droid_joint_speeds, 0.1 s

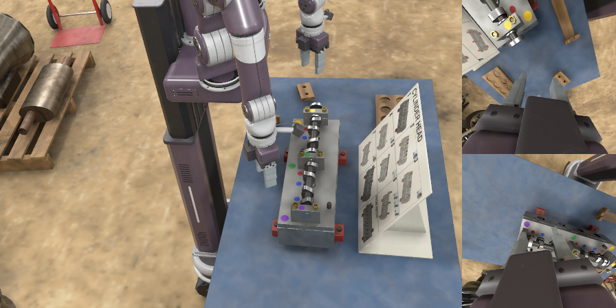R joints 57 14 35 122 1 9 93, 199 -406 256, 0 0 -100, -48 88 0, 50. L joints -27 11 39 122 1 8 -104, 280 74 255, 0 0 -100, -76 65 0, 50. Torso joints 906. Base. Camera 386 -1273 1196, -22 69 -69, 98 19 -12

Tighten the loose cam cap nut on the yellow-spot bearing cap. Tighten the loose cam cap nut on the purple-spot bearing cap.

done
